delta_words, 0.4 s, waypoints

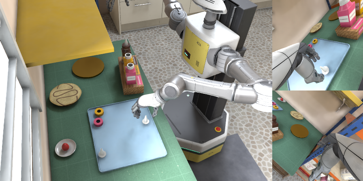R -105 751 1460, 0 100 0, -90 0 -44, 104, tips 9 -10 133, 25 112 135, 7 113 135, -11 113 131. L 44 921 759, 0 100 0, 98 0 -19, 52, tips 13 -17 134, 25 -85 135, 7 -85 135, -11 -85 131. Base. Camera 1815, 0 71 70, 100 0 0

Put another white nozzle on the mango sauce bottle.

R right 0 tipaway 0 L down 23 near 1 tipnear 1 close 11t501495500i500508500m500507500r500508500 B500500500
